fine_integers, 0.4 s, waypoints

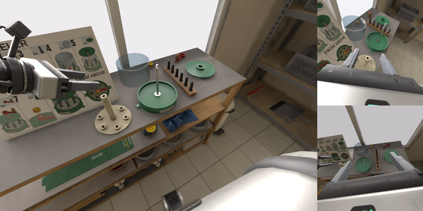R 359 -337 431, 83 15 -55, 20 -98 5, 110. L 464 39 214, 39 -72 -57, -88 -47 0, 62. Base. Head -23 49. Camera 112 -30 451, 60 -25 -76, -39 -92 0
35907,-33739,43100,-26941,-3133,-14692,11000,46377,3935,21357,20851,-12441,10840,6187,0,0,0,-3957,8576

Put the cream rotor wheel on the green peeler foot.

35915,-33721,39604,-26938,-3130,-14701,11000,46431,3807,17254,20848,-12436,10846,6187,-18,1,1,-3957,8580
